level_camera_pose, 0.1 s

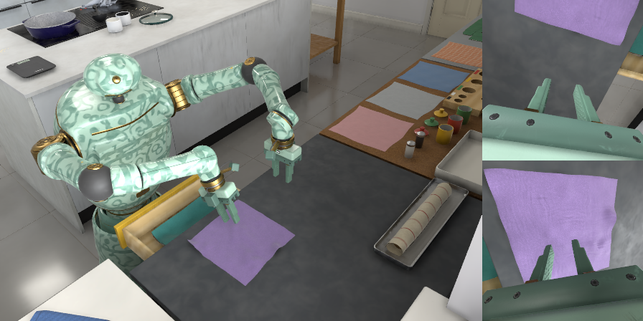R -86 894 915, 30 94 -18, 79 -35 -51, 32. L 80 843 1046, -1 100 0, -74 0 67, 40. Base. Camera 1734, -4 60 80, 100 6 0
R479723479530594482579465449032 L520711512499600500426500567040 B500500500

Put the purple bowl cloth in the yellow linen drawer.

R475723469522597486579474445032 L514714506499600500425500566040
